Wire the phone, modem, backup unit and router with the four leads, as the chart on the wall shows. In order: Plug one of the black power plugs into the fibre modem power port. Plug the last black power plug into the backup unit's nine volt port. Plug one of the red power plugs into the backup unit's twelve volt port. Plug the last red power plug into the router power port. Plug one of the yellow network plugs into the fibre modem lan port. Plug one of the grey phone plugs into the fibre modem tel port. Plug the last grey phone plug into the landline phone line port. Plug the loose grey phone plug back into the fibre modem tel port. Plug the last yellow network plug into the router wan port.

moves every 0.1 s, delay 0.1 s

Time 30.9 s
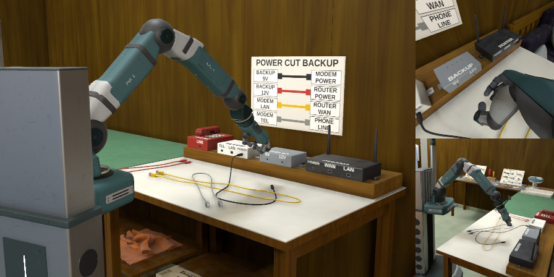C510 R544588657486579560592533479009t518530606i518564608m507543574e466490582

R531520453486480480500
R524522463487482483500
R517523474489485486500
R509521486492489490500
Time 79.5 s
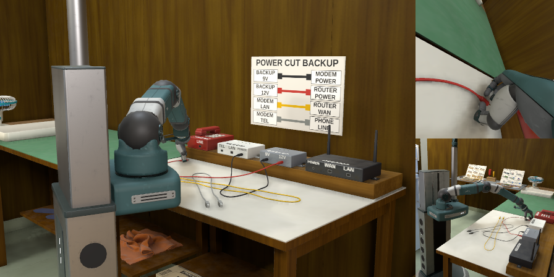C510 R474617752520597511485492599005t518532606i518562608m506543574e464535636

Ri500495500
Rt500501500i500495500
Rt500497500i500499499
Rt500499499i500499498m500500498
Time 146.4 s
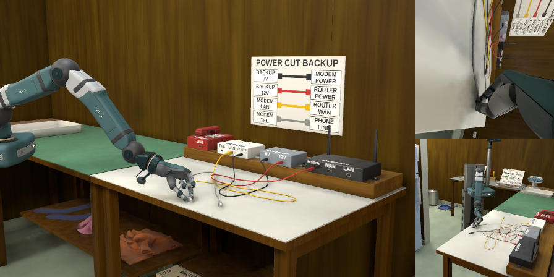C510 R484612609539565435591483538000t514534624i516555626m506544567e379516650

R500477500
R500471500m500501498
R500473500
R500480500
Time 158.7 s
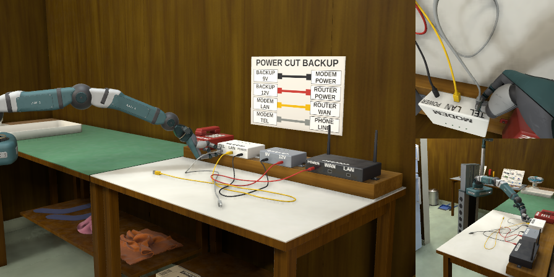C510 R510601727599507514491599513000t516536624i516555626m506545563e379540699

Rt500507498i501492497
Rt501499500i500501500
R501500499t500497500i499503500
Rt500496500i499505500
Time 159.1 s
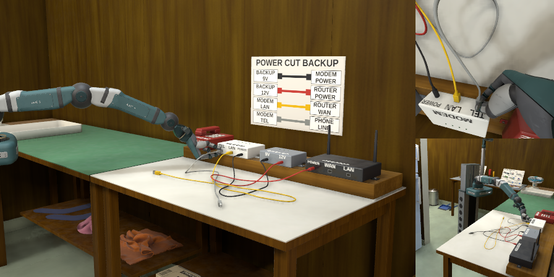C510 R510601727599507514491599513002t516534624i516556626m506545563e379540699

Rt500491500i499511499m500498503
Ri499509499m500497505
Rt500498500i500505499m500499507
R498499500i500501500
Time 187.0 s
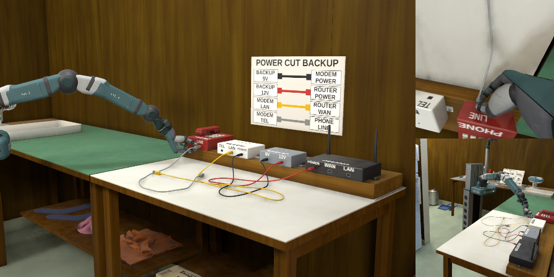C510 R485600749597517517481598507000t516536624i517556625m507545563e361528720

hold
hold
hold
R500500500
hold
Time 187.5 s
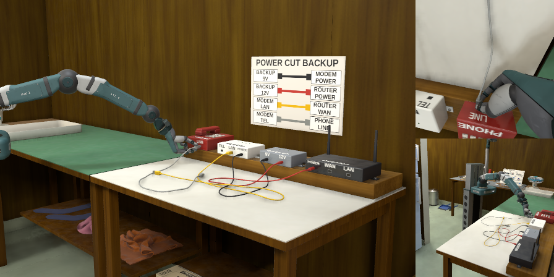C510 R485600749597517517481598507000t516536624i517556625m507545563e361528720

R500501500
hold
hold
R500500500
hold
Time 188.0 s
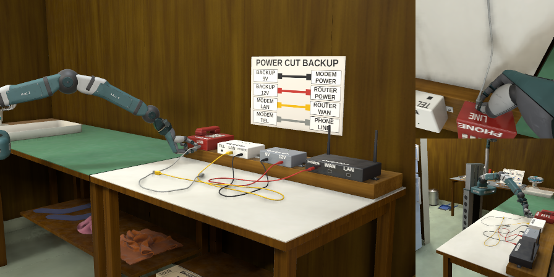C510 R485600749597517517481598507000t516536624i517556625m507545563e361527720

R501500501t503516494
R502500502
R503500502
R503500503
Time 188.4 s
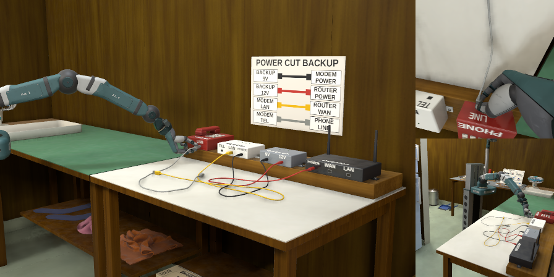C510 R485600749597517517481598507000t517536624i517556625m507545563e361528720

R503501503
hold
R500500500
R500500500
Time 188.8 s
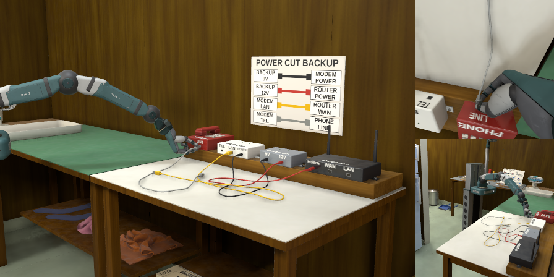C510 R486600749597517517481598507000t517536624i517557625m507545563e361528720

hold
hold
hold
hold
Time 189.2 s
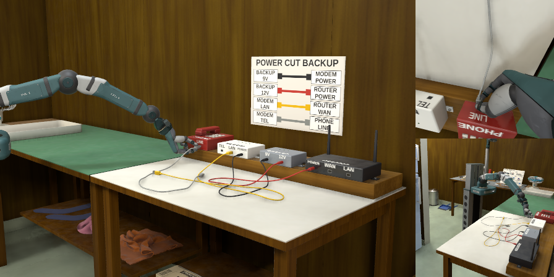C510 R485600749597517518481598507000t517536624i517557625m507545563e361528720

R500500501
R499500500
hold
R500500500
hold
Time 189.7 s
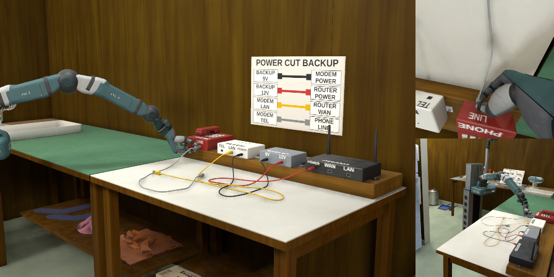C510 R485600749597517518481598507000t517536624i517557625m507545563e361528720

hold
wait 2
R500500499
hold
hold
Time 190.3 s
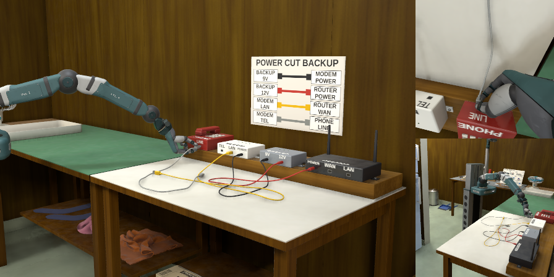C510 R485600749597517518481598507000t517536624i517557625m507545563e361528719

hold
R501500500
R502500501
R502500502
R503500503
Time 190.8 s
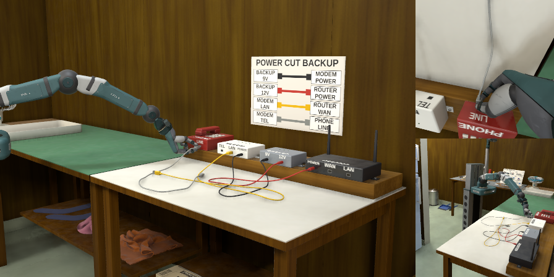C510 R486600749597517517481598507000t517537624i517557625m507545563e361528720

R503500503
R500500500
R500500500
hold
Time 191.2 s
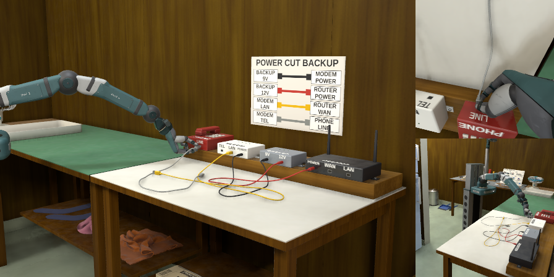C510 R485600749597517517481598507000t517537623i517557625m507545563e361528720

hold
hold
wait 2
R500500502
R499500504
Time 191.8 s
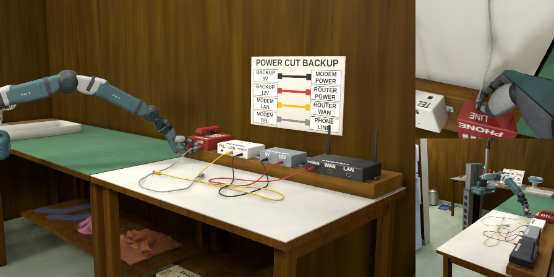C510 R486600749597517517481598507000t517537623i517557625m507545563e361528720

R498500505
R498500505
R499500504500500500500
hold
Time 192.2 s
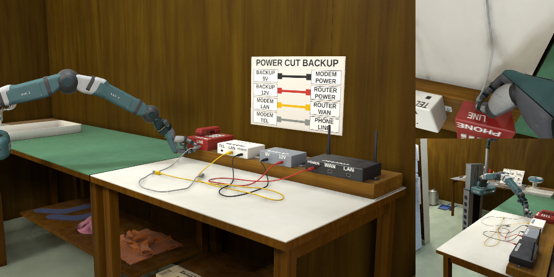C510 R485600750597517518481598508000t518537624i517557625m507545563e361527720

R500499503
hold
hold
R501499503t503523490i503476489
R503499504t503525489i504474488
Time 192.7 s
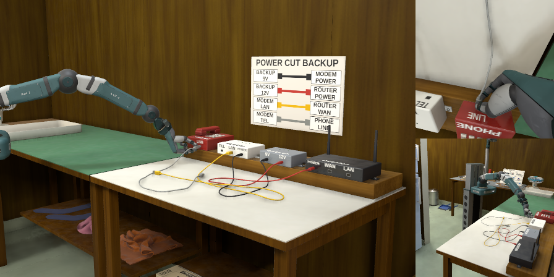C510 R485600750597517518481598508000t518537624i517557625m507545563e361528720

R504499505i504474487
R505499507
R506498509500499500500
R507498509
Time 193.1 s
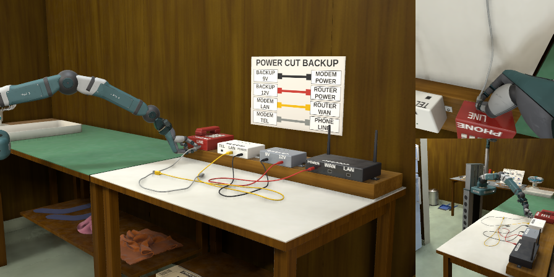C510 R485600750597518517481598508000t518538623i516557625m507545563e361529720

R507498509t500523490i506472486
R508498510
R508497511
R507498510
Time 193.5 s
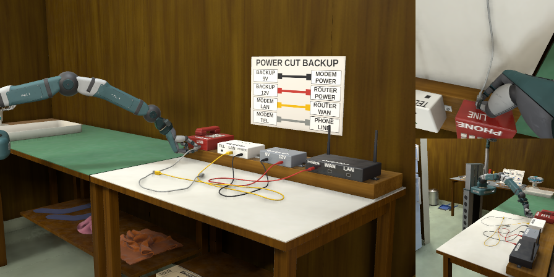C510 R487600751597518518481598508000t519539622i516558626m507545563e362532721

hold
hold
hold
R502500503
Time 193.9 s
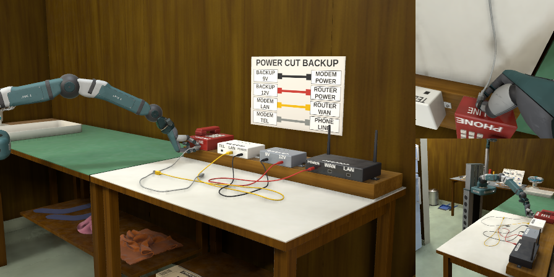C510 R487600752597518518480598508000t518539623i516558626m507545563e362532721

R501500501t501520492i505475489
R499500499t501518493i504477490
R497500498t501517493i504479491
R496500497t501516494i503480492
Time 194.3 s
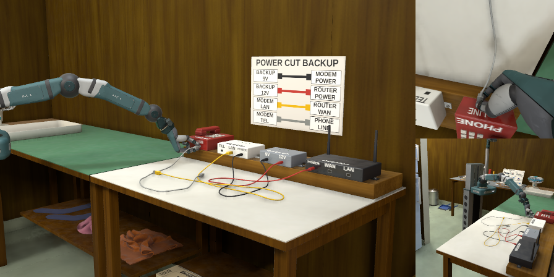C510 R487600752597517518481598507000t517538623i518558626m507545563e362531721

R494501496i501481492
R496500497500500500500t502515495i502482493
hold
Rt502516494i503483494
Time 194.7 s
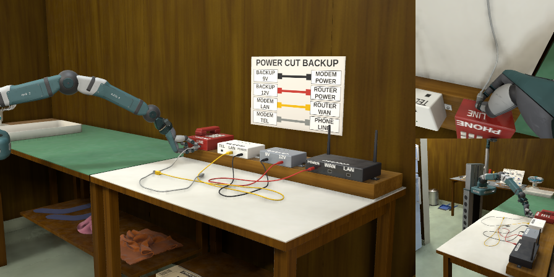C510 R486600751597517518481598507000t519537624i516557625m507545563e361528720

Rt501516494i503484494
R499500500t500515494
R496501498
R493501496500500501500i502485494
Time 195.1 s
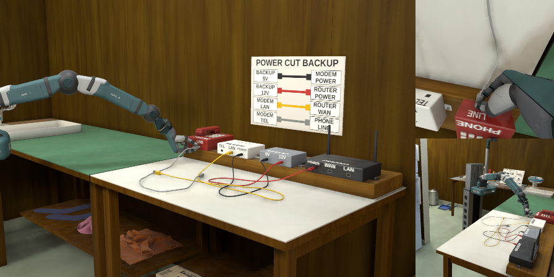C510 R485600750597517518481598507000t519537624i517558626m507545563e361528720

R490502495499500503500
R489503496499500504500
R490504498499500503500
R493503499499500503500t500514495
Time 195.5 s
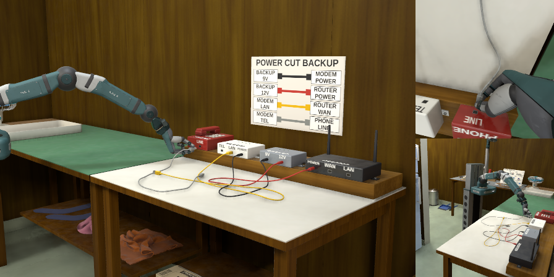C510 R481602749596521518477597506000t519538623i516558626m507545563e360524720

R496501499
Ri502486495
R500500500
hold
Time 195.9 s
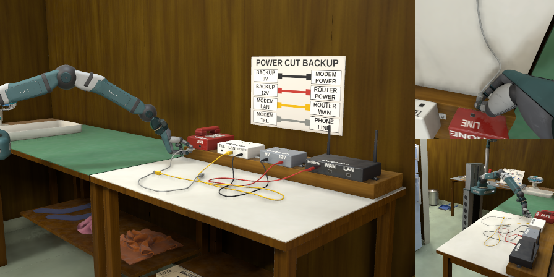C510 R480602748596523518475597506000t519537624i516558626m507545563e360523720

hold
hold
R491500491500501500500
R483500483502504500500
R480498479507510499500
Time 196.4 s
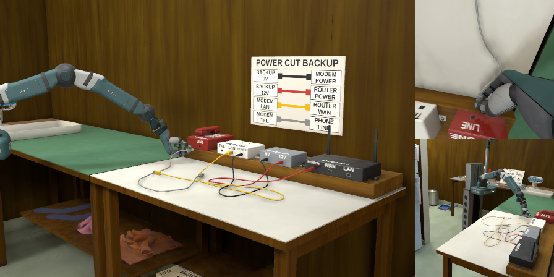C510 R476602745596523516476597507000t519537624i516558626m507545563e358519718

R484499480513516499500t498513496i503483494
R489499482517520499500
R494499485520522499500
R496499487521522499500
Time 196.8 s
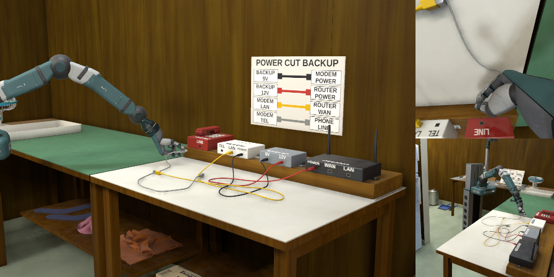C510 R471601737598520495483592535000t518536624i516557626m507545563e356512716

R498498488522522499500
R499497489522521499500
R499497489522520499500
R500498490522520499500
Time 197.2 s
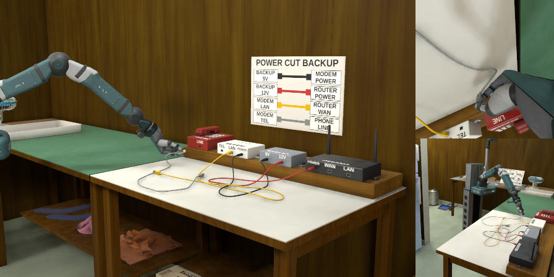C510 R471601731593524472499576565000t518536624i516557626m507545563e355510714

R500497490523520499500
R500497490524519499500
R501497490524519499500
R501498490524518499500
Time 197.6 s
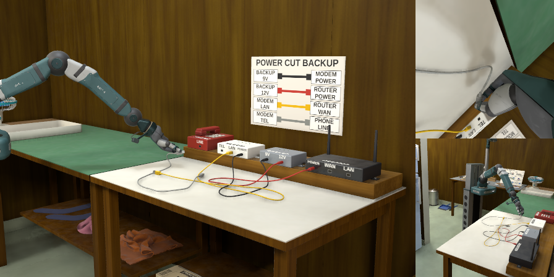C510 R470600726583535457522551583000t518536624i516557626m507545563e355509712

R501499489524518498500
R500500489525518498500
R501500489525517498500
R501502488525517498500
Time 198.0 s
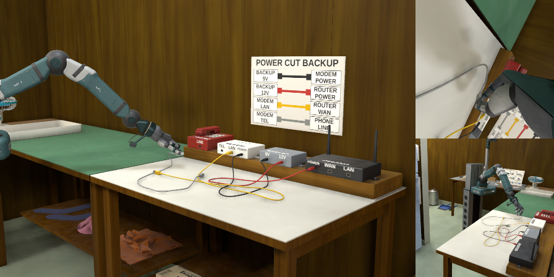C510 R470600722572550452545519587000t518536624i516557626m507545563e355509710

R501507488525516498500
R500516490520513498500
R500522493514509499500
R500523496508505499500
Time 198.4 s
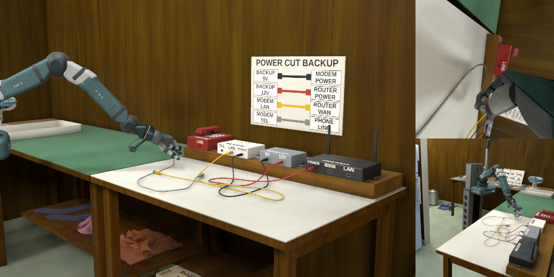C510 R470606718565562455561493579000t518536624i516557626m507545563e357512708

R500519499
R500511500
hold
hold
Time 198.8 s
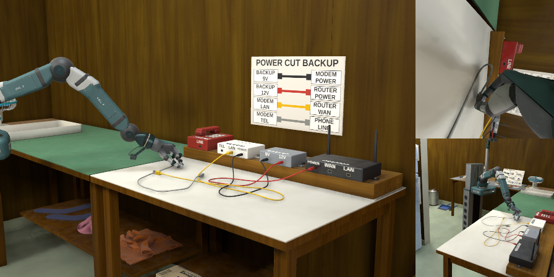C510 R470612717564563456562491578000t518536624i516557626m507545563e359516708

hold
R500501501t498512496i502486495
R500503500t498509497i502489496
R500505500t499508498i502490497
R500505500t499506498i502491497
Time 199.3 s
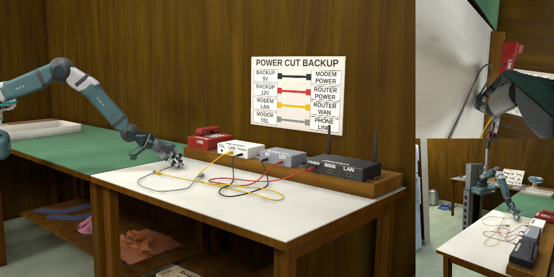C510 R470612717564563456562491578000t517536624i516557626m507545563e359517708

R500503500t499506498i501492498m500500501
R500502500t499505499i500495499
Rt500502500i500498500
R500501500t501499500i500501500m500500499
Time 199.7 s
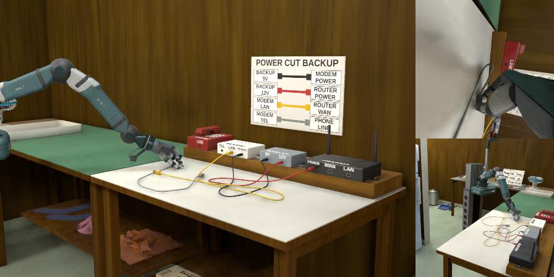C510 R470613717565563456562491578001t516535625i516557626m507545563e359517708

Rt501497500i500503499m500500499
Rt502495500i500505499
Rt501488500i500511499m500500502
Rt500487500i499509500m500499507
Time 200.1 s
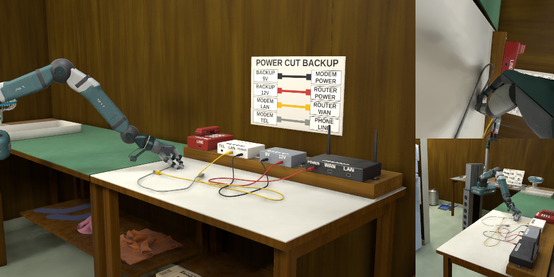C510 R470613717565563456562491578005t516533624i516561625m507545563e359517708

Rt500488500i499505500m500499505
Rt501492500m500500506
Rm500500502
Rm500500502
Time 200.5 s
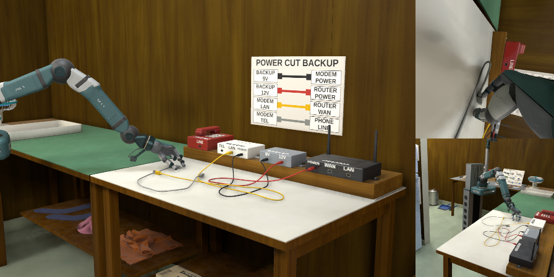C510 R470613717565563456562491578020t514521624i515568625m507544570e359517708

Rt502499500m499500502
Rt502500500
Rt502501500m500500502
Rt502502501m500500502
Rt503502501m500500502
R500499500t503503501m500500502
R500492500501501502500t503503500
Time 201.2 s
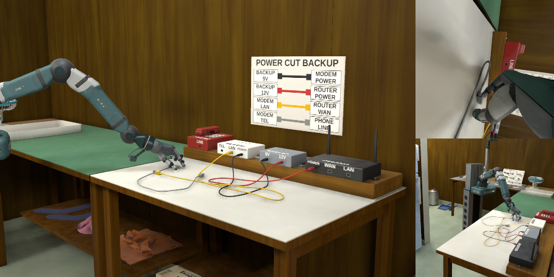C510 R470613717564563456562491578019t514522625i515568625m506543573e359517708

R498483501504502503500t502503500
R496479500508505506500t500503500
R493480499512508510500t499502500
R492482499514510513500t498501500
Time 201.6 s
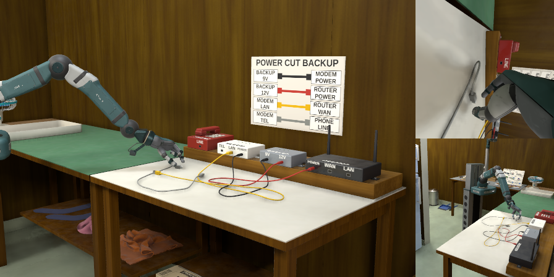C510 R469607717558570458566489574016t517525625i515568625m506543574e356510707

R492484499514511514500
R493486499513511513500
R494489499510510510500
R495492499507507507500
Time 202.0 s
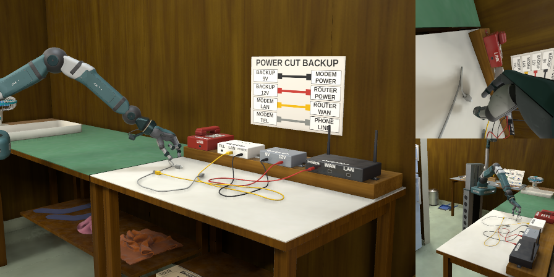C510 R465602717538586466579489561015t515526625i515568625m506543574e353505706

R497494500505505505500
R499497500503503503500
hold
hold
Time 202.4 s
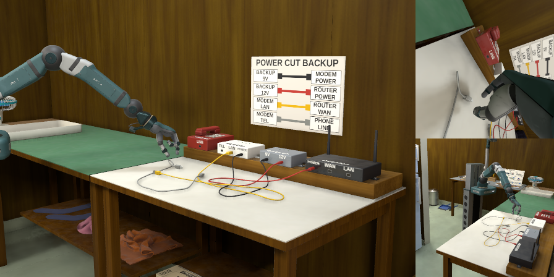C510 R463600717530590470583491555015t515526625i515568625m506543574e352504706

R502505503497497496500t500501500i500499500
R504511506495494491500t500502500
R507518508494492488500t500504499i500496499m500500499
R508521507493493487500t500501500i500498500m500501500
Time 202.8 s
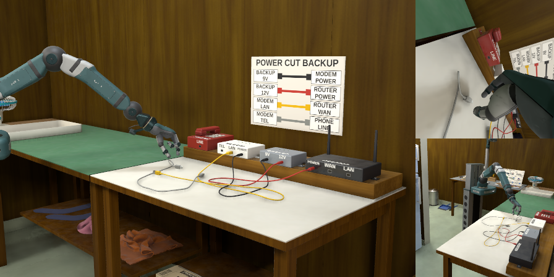C510 R465603719539586467579487560014t515527625i515568625m506543574e354507707

R506522504495495491500
R503520501t500499500m500500501
R501515500
R501511500t500505500i500495500
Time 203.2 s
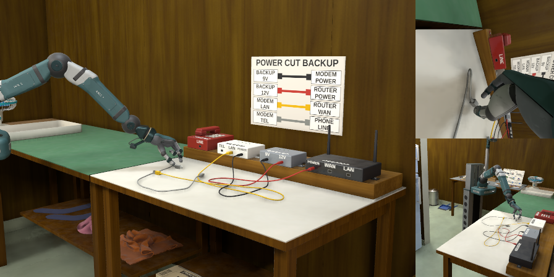C510 R467611720549580465574483565012t515528624i515566625m506544574e357513708

R501506500
Rt500505500i500494500
Rt501505500i501494500
Rt502505500i501494500
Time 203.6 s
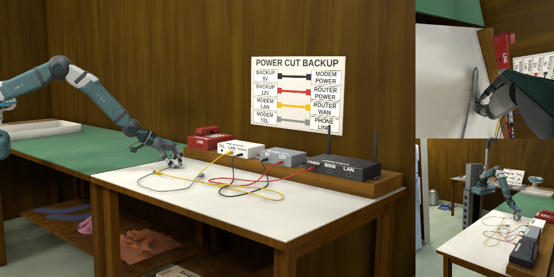C510 R468613720549580465574483565005t514532624i515561626m506543574e358514708

Rt502505500i501494500
Rt501502499i500497499
Rt502503499i501496498m500500498
Rm500500497
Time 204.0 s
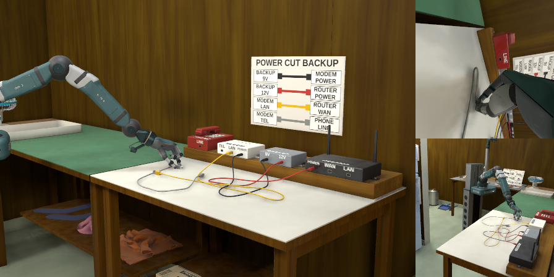C510 R468613720549580465574483565001t513534625i516558626m506543574e358514708

Rm500500497
Ri500497499m500500497
hold
hold
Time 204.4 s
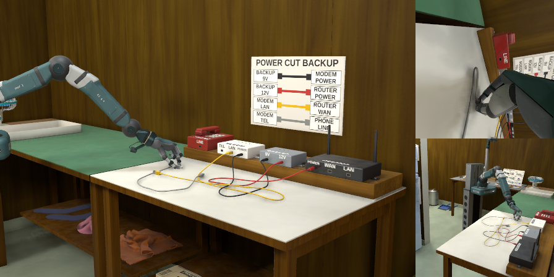C510 R468613720549580465574483565001t513534624i516557625m507544571e358514708

R499502501495496495500
R498503501490493490500
R497503501488492487500
R498503501489493487500
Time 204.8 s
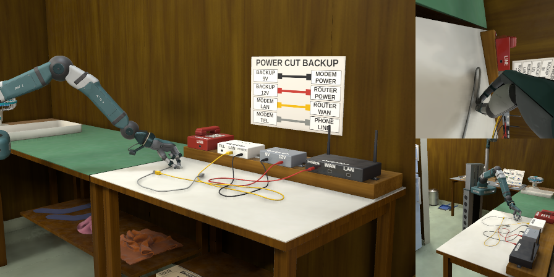C510 R467613720558572462568482571001t514535624i516557625m507544570e358515709

R499502500493496491500
R500501500497498496500
hold
hold
